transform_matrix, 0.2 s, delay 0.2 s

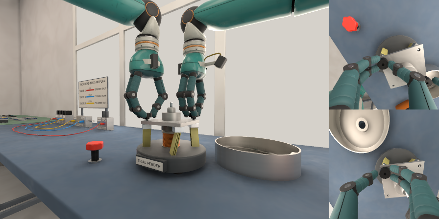R 587 -29 132, 0 0 -100, -85 53 0, 26, tips 0 -22 145, 12 21 147, -12 21 146. L 550 89 130, 0 -1 -100, 65 -76 0, 16, tips 0 16 145, 12 -17 146, -12 -17 146. Base. Camera 187 9 143, 99 10 -2, 10 -99 0
right matrix: -0.529 -0.849 -0.003 0.587 -0.849 0.529 -0.003 -0.029 0.004 0.001 -1.000 0.132; gripper: 0.026; thumb: 0.000 -0.022 0.145; index: 0.012 0.021 0.147; middle: -0.012 0.021 0.146
left matrix: 0.764 0.645 0.001 0.550 0.645 -0.764 -0.005 0.089 -0.003 0.004 -1.000 0.130; gripper: 0.016; thumb: 0.000 0.016 0.145; index: 0.012 -0.017 0.146; middle: -0.012 -0.017 0.146
base: 0.000 0.000 0.000

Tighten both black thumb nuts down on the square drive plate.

right matrix: 0.374 -0.927 0.006 0.587 -0.927 -0.374 -0.007 -0.027 0.009 -0.003 -1.000 0.131; gripper: 0.017; thumb: 0.000 -0.017 0.145; index: 0.012 0.016 0.147; middle: -0.012 0.016 0.146
left matrix: 0.971 -0.238 -0.002 0.548 -0.238 -0.971 -0.004 0.090 -0.001 0.004 -1.000 0.130; gripper: 0.001; thumb: 0.000 0.014 0.144; index: 0.012 -0.014 0.145; middle: -0.012 -0.015 0.145
